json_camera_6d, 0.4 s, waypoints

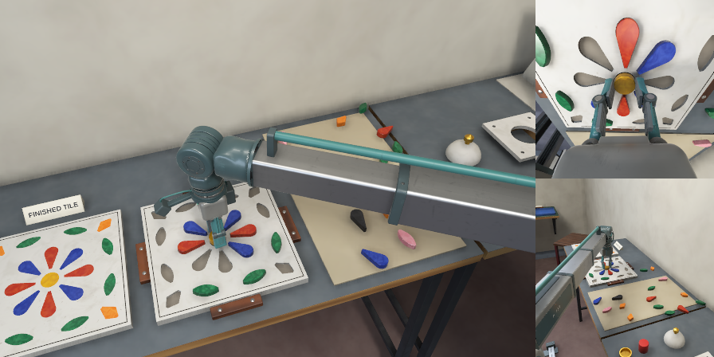R -108 116 947, 4 71 70, -37 -64 67, 33. Base. Camera 780, -4 -71 -70
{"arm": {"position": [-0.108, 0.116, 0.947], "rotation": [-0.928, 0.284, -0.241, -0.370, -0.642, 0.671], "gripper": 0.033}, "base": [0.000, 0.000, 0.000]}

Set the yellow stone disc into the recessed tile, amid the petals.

{"arm": {"position": [-0.108, 0.120, 0.952], "rotation": [-0.928, 0.284, -0.241, -0.370, -0.642, 0.671], "gripper": 0.024}, "base": [0.000, 0.000, 0.000]}
